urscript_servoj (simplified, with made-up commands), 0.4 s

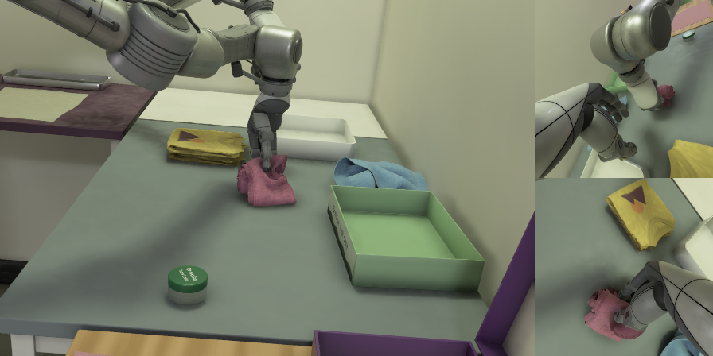R joints 65 0 -66 61 61 -85 -34, 615 107 56, 12 -54 -83, -19 81 -55, 8, tips 16 33 135, 24 57 136, 6 58 135, -11 54 130. L joints 30 49 -20 114 68 -77 -8, 617 266 192, 0 0 -100, -62 79 0, 48, tips 13 -18 134, 25 -82 136, 7 -83 135, -11 -83 131. Torso joints 796. Base. Camera 534 -1009 467, 8 93 -36, 100 -5 8
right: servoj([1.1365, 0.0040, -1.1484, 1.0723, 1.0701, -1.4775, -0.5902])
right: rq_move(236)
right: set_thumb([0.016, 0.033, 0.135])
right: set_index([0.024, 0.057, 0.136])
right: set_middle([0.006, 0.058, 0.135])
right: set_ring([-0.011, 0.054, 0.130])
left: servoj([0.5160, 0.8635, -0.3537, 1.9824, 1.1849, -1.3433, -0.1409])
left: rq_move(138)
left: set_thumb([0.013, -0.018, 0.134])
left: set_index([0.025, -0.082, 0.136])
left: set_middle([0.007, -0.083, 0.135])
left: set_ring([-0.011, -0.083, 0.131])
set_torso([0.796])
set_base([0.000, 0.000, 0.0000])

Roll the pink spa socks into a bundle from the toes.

right: servoj([1.1380, -0.0188, -1.1682, 1.0419, 1.0541, -1.4689, -0.5881])
right: rq_move(255)
right: set_thumb([0.021, 0.070, 0.120])
right: set_index([0.021, 0.037, 0.127])
right: set_middle([0.006, 0.048, 0.131])
right: set_ring([-0.011, 0.052, 0.129])
left: set_thumb([0.013, -0.019, 0.134])
set_base([0.000, 0.000, 0.0002])
